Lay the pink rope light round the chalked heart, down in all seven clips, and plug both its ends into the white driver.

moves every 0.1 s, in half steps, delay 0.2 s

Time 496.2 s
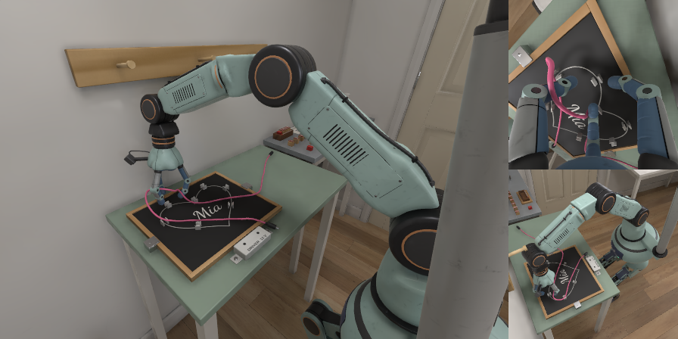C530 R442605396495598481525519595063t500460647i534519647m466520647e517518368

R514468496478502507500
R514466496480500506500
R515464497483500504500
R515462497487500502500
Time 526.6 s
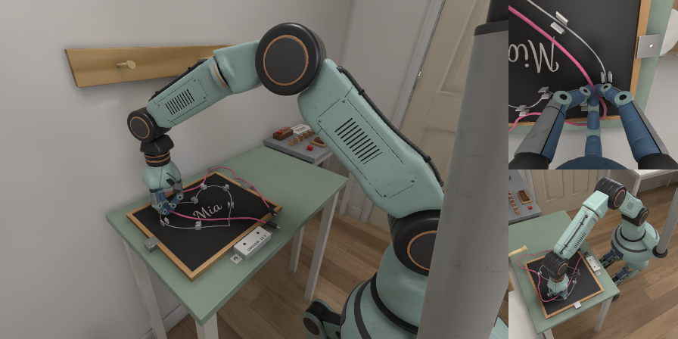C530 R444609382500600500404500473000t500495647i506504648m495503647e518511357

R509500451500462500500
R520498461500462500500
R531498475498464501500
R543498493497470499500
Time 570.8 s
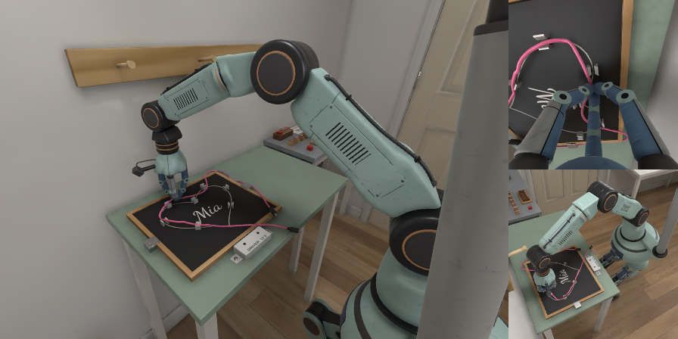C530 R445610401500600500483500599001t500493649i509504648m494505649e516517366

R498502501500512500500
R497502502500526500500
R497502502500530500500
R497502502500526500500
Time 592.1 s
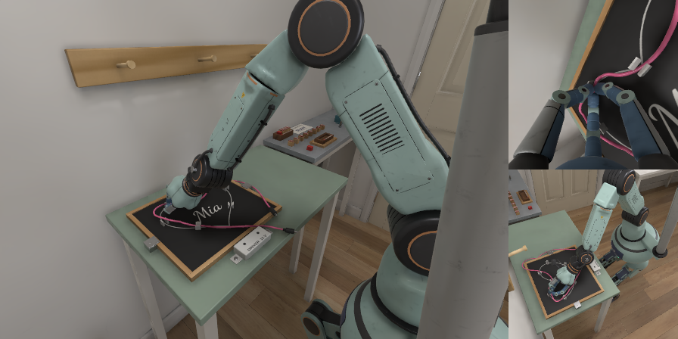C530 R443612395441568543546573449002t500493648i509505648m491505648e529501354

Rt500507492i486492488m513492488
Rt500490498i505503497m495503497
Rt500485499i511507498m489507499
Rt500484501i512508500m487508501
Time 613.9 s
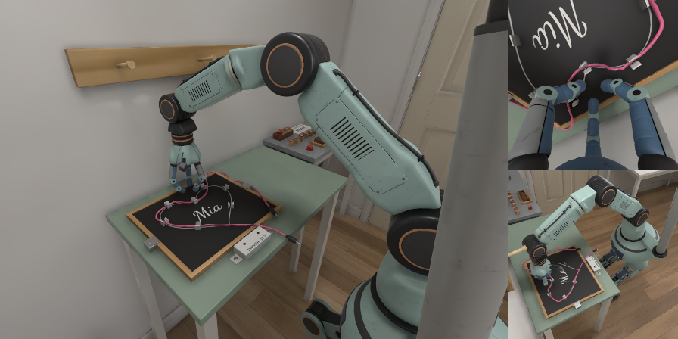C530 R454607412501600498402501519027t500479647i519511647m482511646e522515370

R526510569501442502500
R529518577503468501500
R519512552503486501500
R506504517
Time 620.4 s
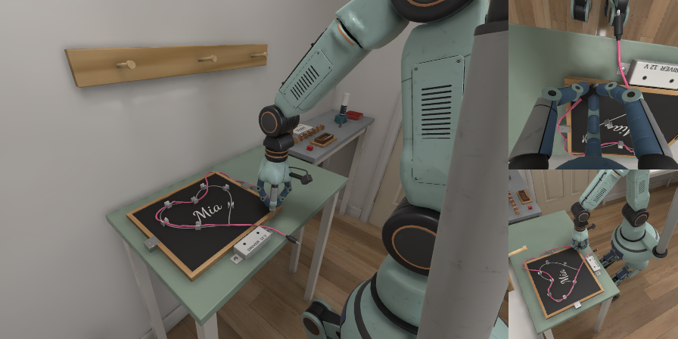C530 R517605388500600500409500459011t500484646i511507646m490507645e563484345

R463486465500516500500
R462496463500518500500
R462502463500518500500
R462506463500518500500t500512494m500495499
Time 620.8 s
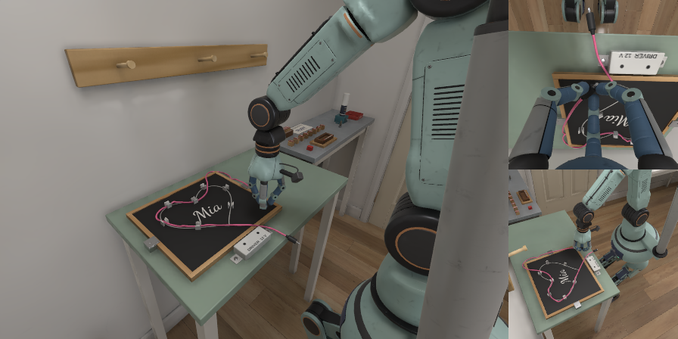C530 R509601380500600500404500472011t500484646i511506645m490507645e564484344

R462508463500518500500
R465508465498518501500
R480506480t500513494m500495499
R494502494500504500500i495491495
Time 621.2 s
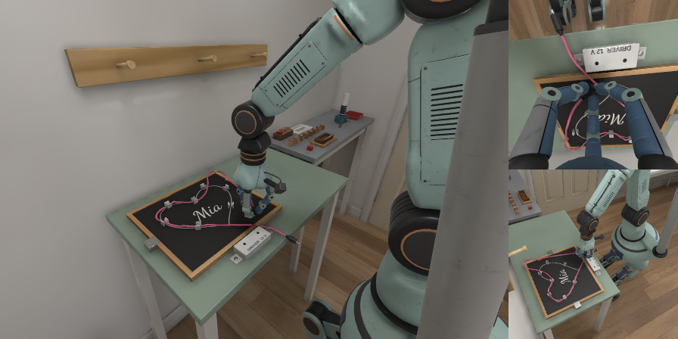C530 R502603373500600500401500483011t500484646i511506645m490507645e560485345

hold
hold
R499478503
R496458505
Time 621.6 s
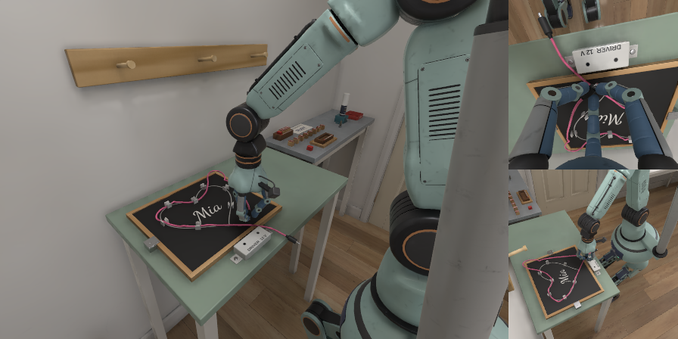C530 R501603372500600500401500485011t500484646i511506645m489507645e560485345

R494450506
R494452506
R493452507500502500500
R494456506
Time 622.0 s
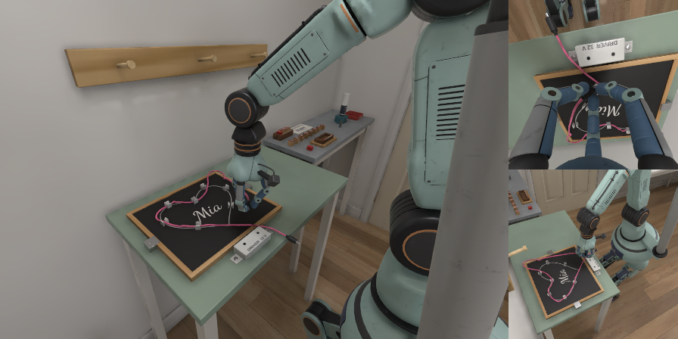C530 R500592374500600500401500485011t500484646i511506645m489507645e564483343

R498474504
R498492501
hold
hold
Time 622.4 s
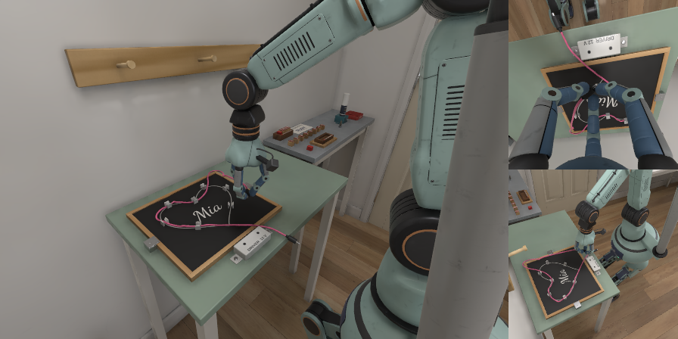C530 R499587375500600500401500486011t500485646i511506645m489507645e566483342

R498514511500498500500
R496528524500494500500t501513493i496492496m500494498
R498538525500492500500
R500542519500492500500
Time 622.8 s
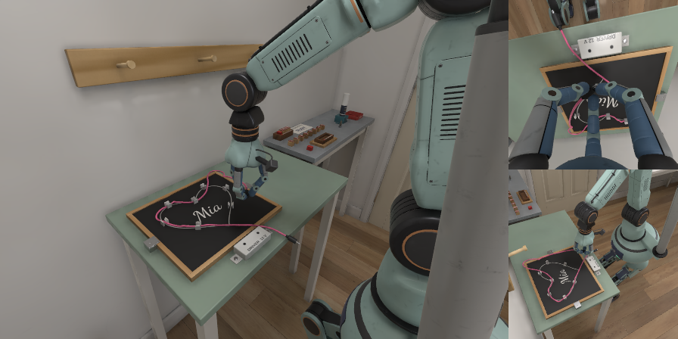C530 R499590377500600500401500484011t500485646i511506645m489507645e564484344

R504548509500492500500
R508550505500494500500
R508552502500494500500
R508546502
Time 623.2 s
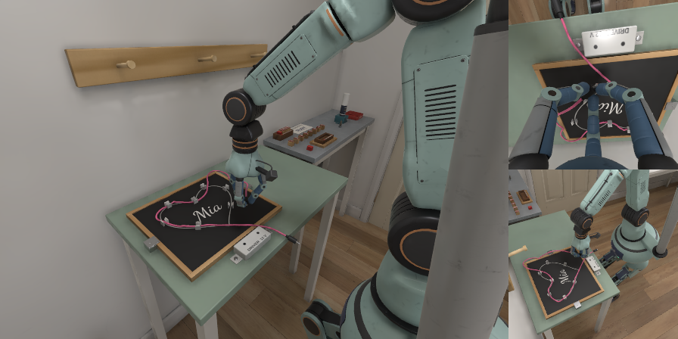C530 R499601380500600500402500478011t500485646i511507645m489507645e558485347

R506528501500498500500
R503510501
hold
hold
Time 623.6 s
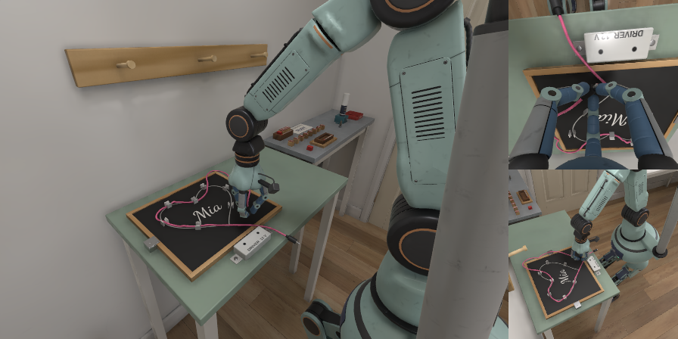C530 R500607380500600500403500476011t500485646i511507645m489507645e555487349

R494464506500496500500
R490428511500492500500
R492412513500490500500
R490416514500492500500t501514493i494490496m502493498
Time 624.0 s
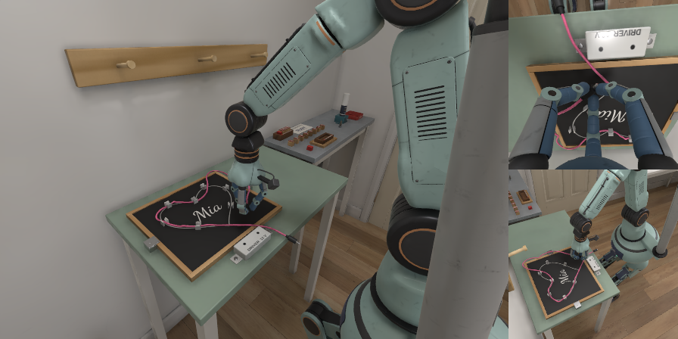C530 R499599381500600500404500474011t500485646i511507645m489507645e558485347

R488420518500492500500t501515492i493489495m503492497
R487424520500492500500t501516492i492488494m505491496
R488424522500492500500t501515492i492488493
R488428522500492500500t501514492
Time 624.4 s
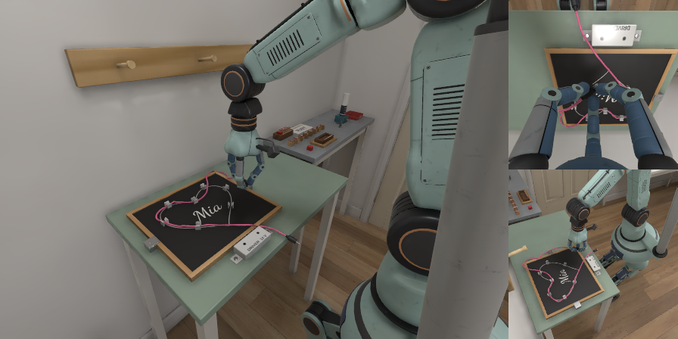C530 R497582385500600500405500467010t500485646i510507645m489506645e563484344

R485438521500492500500t501514492m504491496
R485446521500492500500t501513493i494489495m502492498
R487456520500494500500t501515493i493488494m504492497
R489462519500496500500t501515492
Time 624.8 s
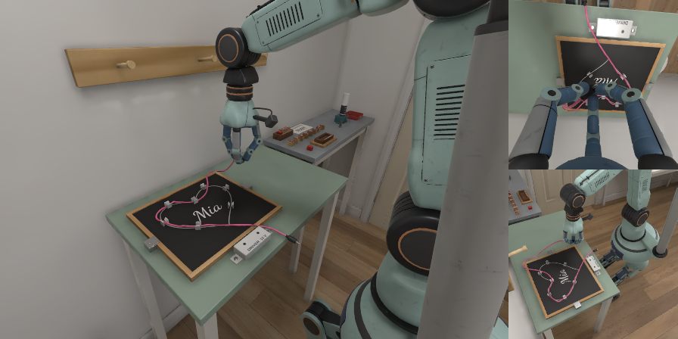C530 R494567389500600500408500462010t500484646i510506645m489506645e564484344

R489462519500496500500t501515492
R489464517500496500500t501515492m503492496
R495480510500496500500
R498494504t500511495i497492497m500495499
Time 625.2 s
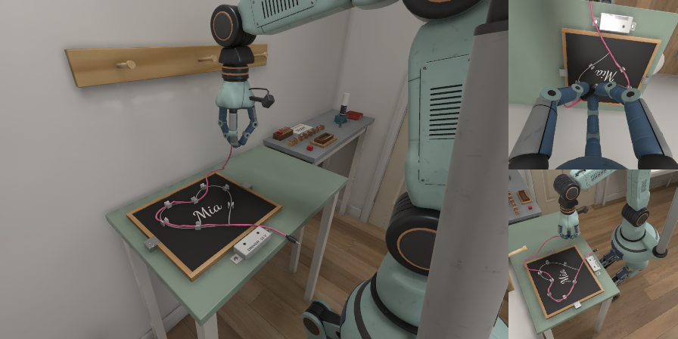C530 R492558393500600500409500458010t500484646i510506645m489506645e562484345

hold
Rt500512494
Rt500513493
hold
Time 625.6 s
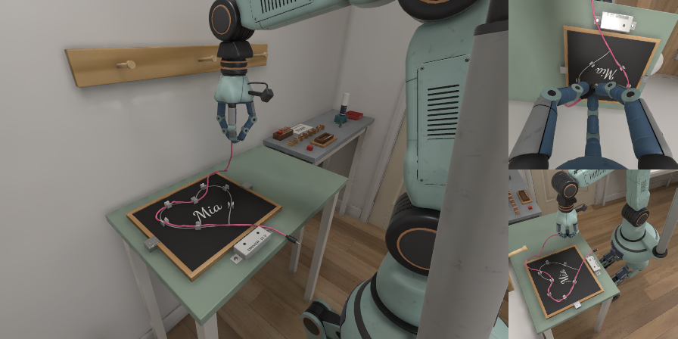C530 R492558394500600500409500458011t500484646i510506645m489506645e562484345

R496504483502504499500
R492512462502510499500
R492528451500516500500
R495544448500522500500
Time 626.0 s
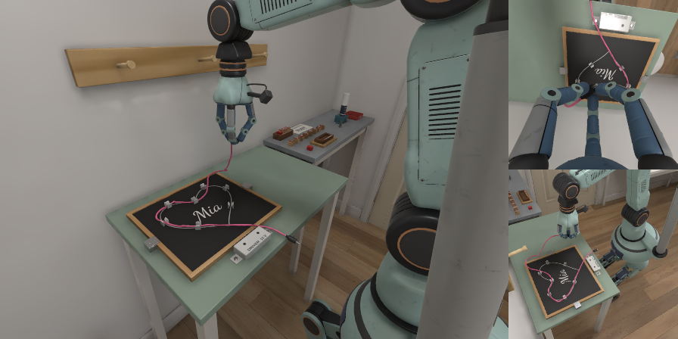C530 R491559390500600500408500461011t500484646i510506645m489506645e562484345

R496554450500524500500t500513493m501494498
R496558450500524500500
R494558451500524500500t500515492i495490495m503493497
R492558455498522501500i493489494m505492496
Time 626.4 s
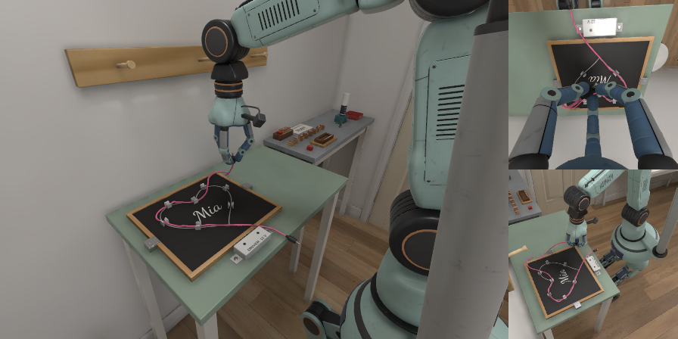C530 R490571379500600500403501477011t500484646i510506645m489506645e564484343

R490558456498522501500t500516491i492488493m506492495
R490558456500524500500t500515492
R490558456500522500500i493488494m505492496
R489558457500522500500t500513493i495489495m502493497
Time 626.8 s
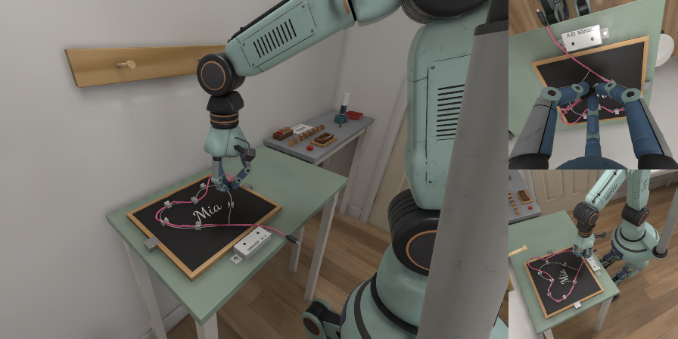C530 R488584369500600500400500495010t500485646i510506645m489506645e561484344

R487554458501520502500t500514493i493488494m504492497
R487550461501518502500
R484544465498516501500t500515492
R482538469498512501500t500513494i496491496m501494498
